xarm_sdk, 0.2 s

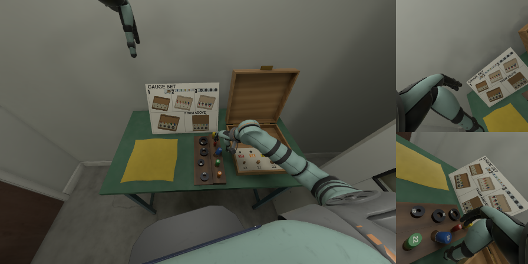R 409 -226 122, 0 0 -100, 92 39 0, 62, tips 13 2 105, 18 77 106, 3 77 105. L 486 41 544, 0 0 -100, -100 0 0, 81, tips 13 10 103, 18 -89 104, 3 -90 105. Base. Head -14 49. Camera 76 -21 658, 63 -16 -76, -25 -97 0
right.set_servo_cartesian([408.6, -226.0, 122.3, -179.9, -0.1, 112.8])
right.set_gripper_position(655)
right.move_thumb(12.7, 2.1, 104.9)
right.move_index(18.1, 76.7, 105.6)
right.move_middle(3.5, 76.8, 105.2)
left.set_servo_cartesian([486.4, 41.5, 543.9, 179.9, 0.1, -90.0])
left.set_gripper_position(850)
left.move_thumb(12.7, 10.3, 103.3)
left.move_index(17.8, -89.0, 104.3)
left.move_middle(3.4, -89.5, 105.3)
base.move(0.0, 0.0, 0.0)
head.move(-14.2, 48.7)

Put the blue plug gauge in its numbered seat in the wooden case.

right.set_servo_cartesian([408.5, -226.5, 116.7, -181.1, -3.6, 112.8])
right.set_gripper_position(634)
right.move_thumb(12.8, 3.1, 104.9)
right.move_index(18.1, 75.7, 105.6)
right.move_middle(3.5, 75.8, 105.2)
left.set_servo_cartesian([486.5, 41.9, 543.8, 179.9, 0.1, -90.0])
